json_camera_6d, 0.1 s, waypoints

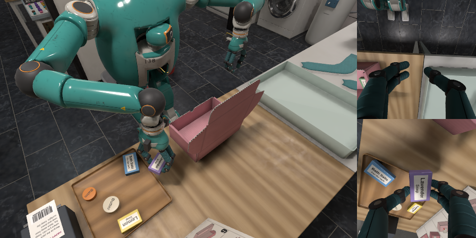R -73 139 647, -2 77 64, 93 25 -27, 36, tips 0 -19 144, 12 35 149, -12 33 147. L 257 -238 926, 6 70 71, 81 -45 37, 29, tips 0 24 146, 12 -23 147, -12 -23 147. Base. Camera 1480, -2 -66 -75
{"right": {"position": [-0.073, 0.139, 0.647], "rotation": [0.369, -0.591, 0.717, 0.929, 0.254, -0.268], "gripper": 0.036, "thumb": [0.000, -0.019, 0.144], "index": [0.012, 0.035, 0.149], "middle": [-0.012, 0.033, 0.147]}, "left": {"position": [0.257, -0.238, 0.926], "rotation": [-0.582, -0.558, 0.591, 0.811, -0.450, 0.374], "gripper": 0.029, "thumb": [0.000, 0.024, 0.146], "index": [0.012, -0.023, 0.147], "middle": [-0.012, -0.023, 0.147]}, "base": [0.000, 0.000, 0.000]}

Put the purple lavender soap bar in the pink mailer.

{"right": {"position": [-0.045, 0.087, 0.665], "rotation": [0.105, -0.640, 0.761, 0.994, 0.057, -0.089], "gripper": 0.022, "thumb": [0.000, -0.001, 0.136], "index": [0.012, 0.026, 0.148], "middle": [-0.012, 0.013, 0.142]}, "left": {"position": [0.257, -0.237, 0.927], "rotation": [-0.582, -0.559, 0.590, 0.811, -0.450, 0.374], "gripper": 0.029, "thumb": [0.000, 0.024, 0.146], "index": [0.012, -0.023, 0.147], "middle": [-0.012, -0.022, 0.147]}, "base": [0.000, 0.000, 0.000]}
